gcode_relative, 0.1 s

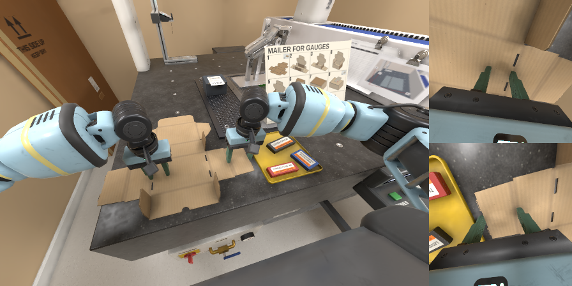R 493 -185 2, 0 6 -100, 1 100 6, 69. L 495 90 2, 0 0 -100, -2 100 0, 40. Base. Head -14 46. Camera 207 -21 399, 68 -17 -72, -25 -97 0

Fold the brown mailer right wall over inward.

T1 G91 G1 X0.6 Y1.9 Z0.8 A0.0 B0.0 C0.0 S68.4
T2 G91 G1 X0.0 Y0.0 Z0.0 A0.0 B0.0 C0.0 S40.3
